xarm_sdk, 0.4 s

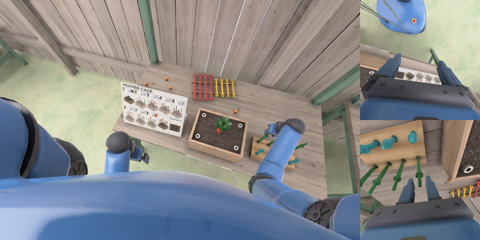R 512 -422 866, 26 -3 -97, 13 99 0, 31. L 212 238 981, 0 0 -100, 0 100 0, 94. Base. Camera 91 12 1699, 44 9 -90, 19 -98 0
right.set_servo_cartesian([511.6, -422.3, 865.6, -180.0, 14.9, 172.7])
right.set_gripper_position(280)
left.set_servo_cartesian([212.1, 238.3, 981.3, -180.0, 0.0, -180.0])
left.set_gripper_position(850)
base.move(0.0, 0.0, 0.0)

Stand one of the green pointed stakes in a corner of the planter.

right.set_servo_cartesian([511.9, -422.4, 850.7, -179.9, 15.0, 172.8])
right.set_gripper_position(0)
left.set_servo_cartesian([212.1, 238.3, 981.5, -180.0, 0.0, -180.0])
base.move(0.1, -0.2, 0.0)
